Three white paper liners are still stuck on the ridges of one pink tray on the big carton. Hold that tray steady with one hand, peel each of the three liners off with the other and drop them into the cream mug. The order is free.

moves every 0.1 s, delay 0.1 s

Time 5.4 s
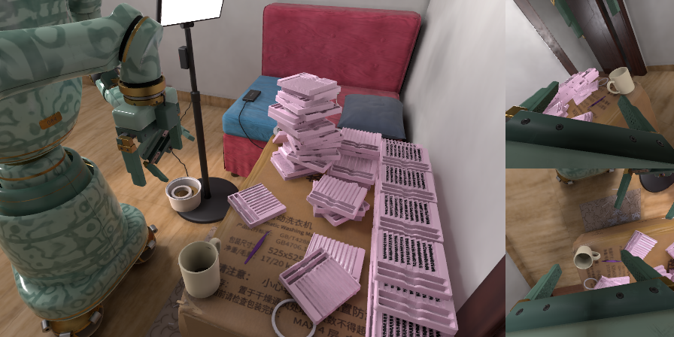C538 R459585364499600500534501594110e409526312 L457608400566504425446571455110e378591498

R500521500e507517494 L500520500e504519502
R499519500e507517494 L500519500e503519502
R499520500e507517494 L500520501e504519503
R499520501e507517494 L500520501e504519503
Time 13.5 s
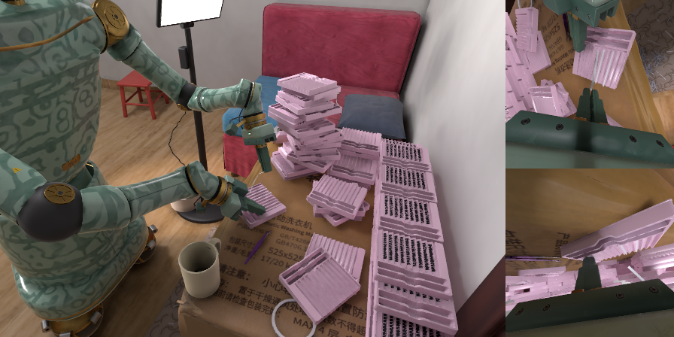C538 R509647395576563517478500598000e425585334 L514630422527587458455550574003e449605491

L504472498500510497500
L503470495500513496500
L503471493500513496500
L504472491500513495500
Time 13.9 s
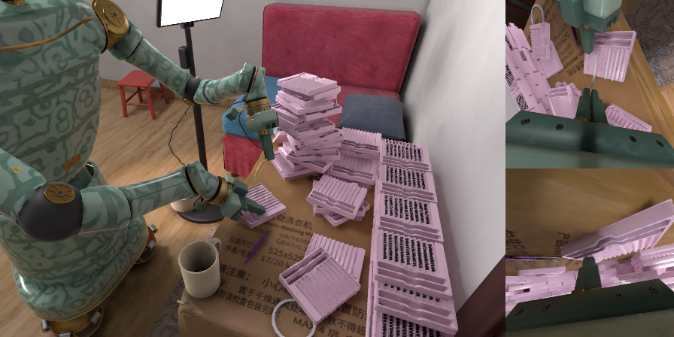C538 R509647395576563516478500598000e425585334 L515620421525585454467552579003e453601491

L504472488500514495500e515488491
L503473485500515495500e515488487
L502474483500515495500e515487486
L501476481500516495500e515487485
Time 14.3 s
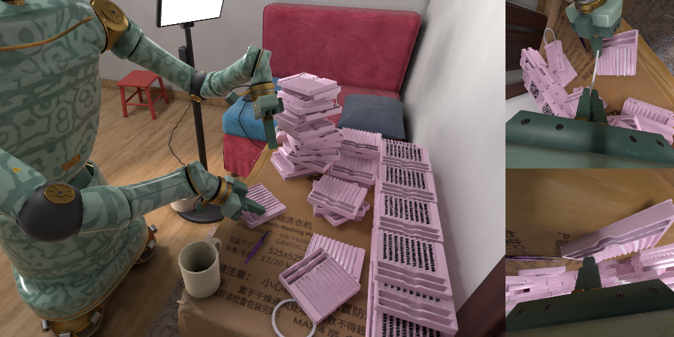C538 R509647395576563517478500598000e425584334 L516608416521584450488553584003e459596488

L501478479500516495500
L501480477500516495500
L499481476500516494500
L498483475500517494500
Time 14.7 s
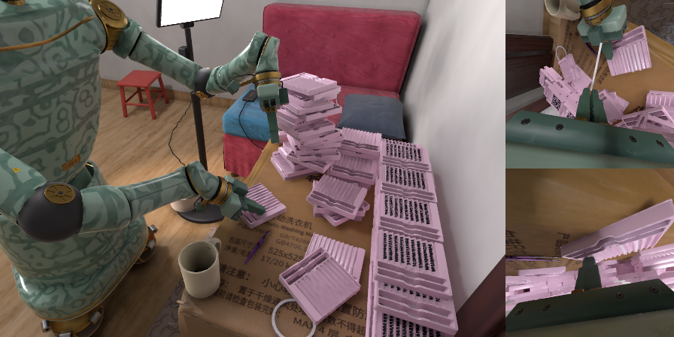C538 R509647395576563516478500598000e425585334 L517598407514583446512553584003e465590481

L498485474500517494500
L496487473500516494500
L495489473500516494500
L495491473500517494500e504492474
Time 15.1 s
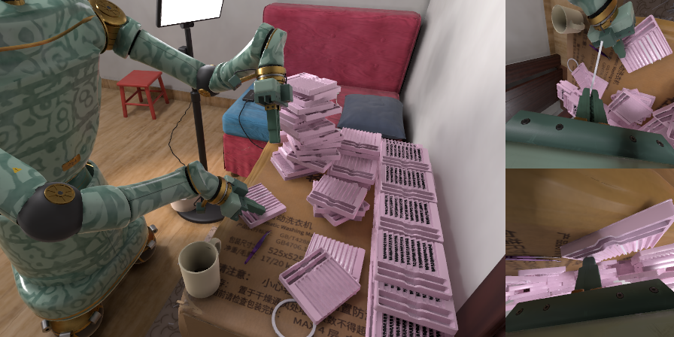C538 R509647395576563517478500598000e425585334 L515592396508582443537551578003e469585472

L494492472500517494500e503492473
L493493472500516494500e502492475
L492495473500516494500
L491497473500517494500
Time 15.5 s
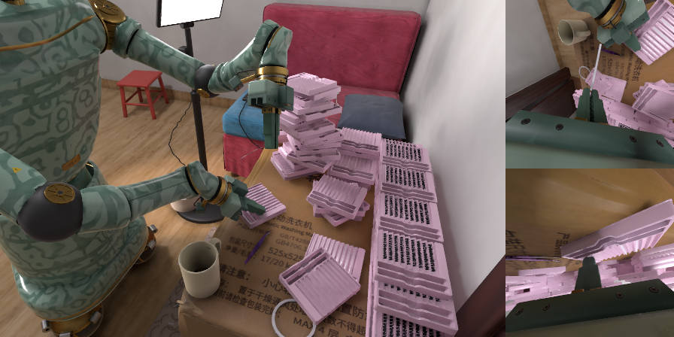C538 R509647395576563516478500598000e425584334 L512588384500582442560546565003e471581461

L490498473500517494500
L489499473500516494500
L489500473501516494500
L487501473501516494500
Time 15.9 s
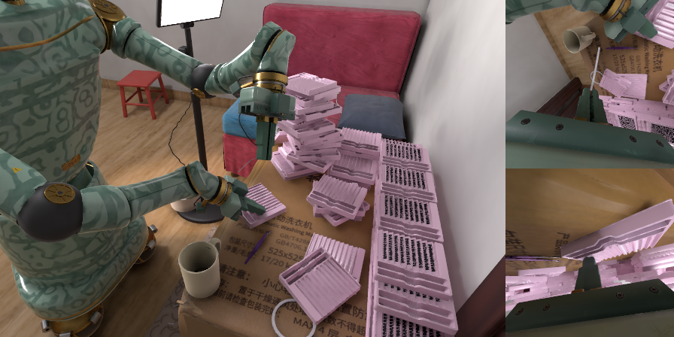C538 R509647395576563516478500598000e425584334 L508587372492582443578540548003e470577451

L486502473500516494500
L485504474500516495500
L485505475500516495500
L484506476500515495500
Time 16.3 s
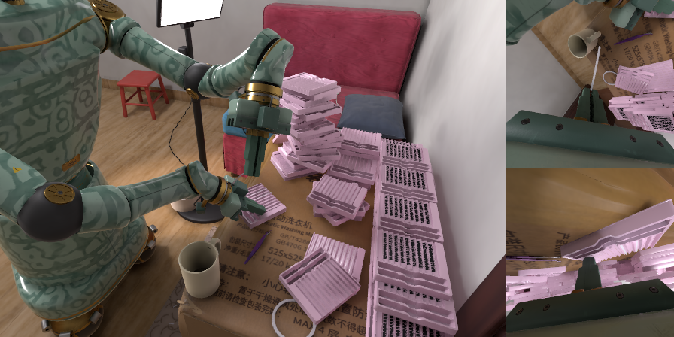C538 R509647395576563516478500598000e425584334 L501588361485583447590533527003e468573441

L483507477500515495500
L482508478500514495500
L481509479500514494500
L481511480500513495500
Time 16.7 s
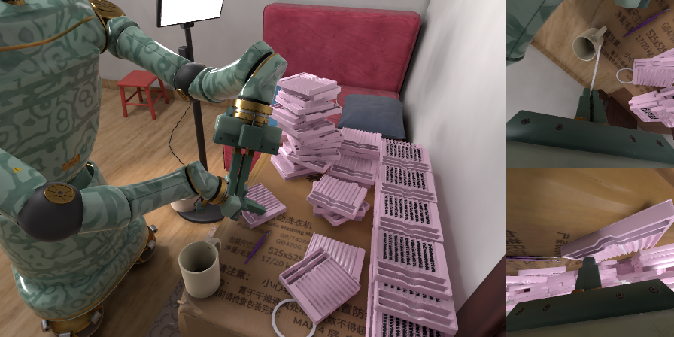C538 R509647395576563517478500598000e425584334 L493592350479585451597525503003e464571430

L480512481500513496500
L480514483500512496500
L479515484500511496500
L480517486500507497500
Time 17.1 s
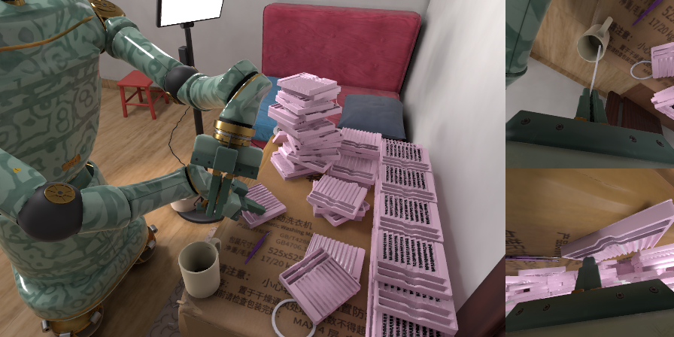C538 R509647395576563517478500598000e425584334 L484598342476586456597519485003e459571424

L481519488500503499500e494509497
L484520491
L488519494
L492516497
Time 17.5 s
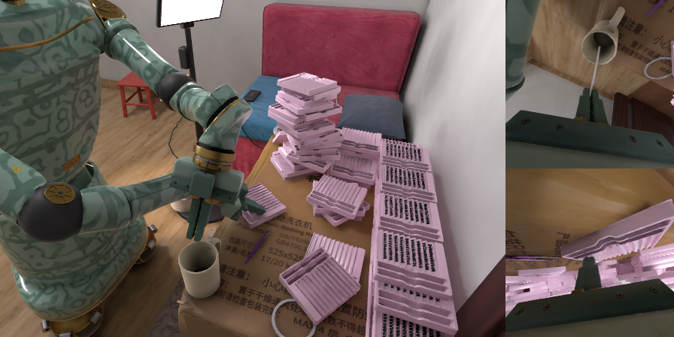C538 R509647395576563517478500598000e425585334 L477605338476587457596517480003e457574423

L497513499
hold
L500502500
hold
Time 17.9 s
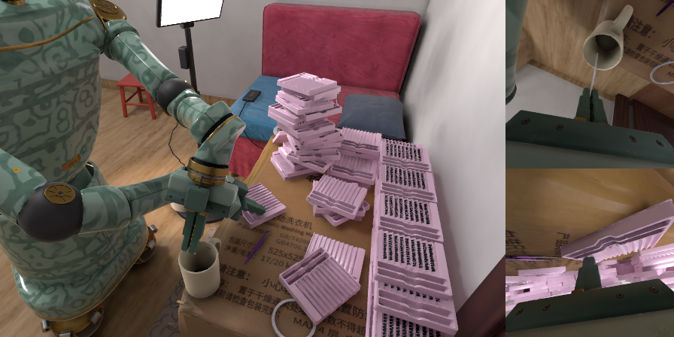C538 R509647395576563517478500598000e425585334 L475610337475587457596517480003e455577423

hold
hold
L501508499500501500500
L503515498499501499500
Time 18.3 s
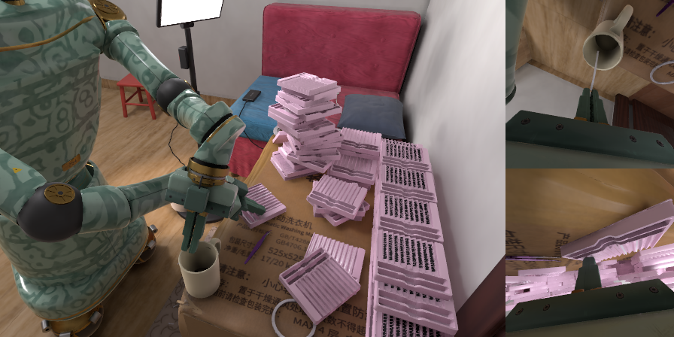C538 R509647395576563517478500598000e425585334 L475610337475587457596517480003e455577423

L502516498
L501514499500500500511
L500509500
hold
